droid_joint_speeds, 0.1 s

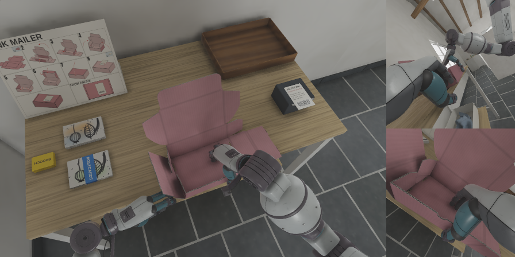R joints 41 16 -25 130 8 -102 25, 581 -77 825, -5 -1 -100, 99 13 -5, 81, tips 21 8 153, 30 112 154, 6 106 154. L joints 23 31 0 112 109 -69 -73, 534 148 815, 16 -71 -69, -15 67 -72, 34, tips 21 -31 153, 30 -85 155, 6 -85 155. Torso joints 421. Base. Camera 329 132 1658, 47 -17 -87, -33 -94 1

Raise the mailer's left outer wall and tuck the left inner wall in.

[0.00, 0.00, 0.00, 0.00, 0.00, 0.00, 0.00, 0.36, 0.000, 0.000, 0.000, 0.000, 0.000, 0.000, 0.000, 0.000, 0.000, 0.42, 0.33, -0.35, 0.25, -0.51, -0.04, 0.74, 0.71, 0.000, 0.000, 0.000, 0.000, 0.000, 0.000, 0.000, 0.000, 0.000, 0.000, 0.000, 0.000, 0.00]
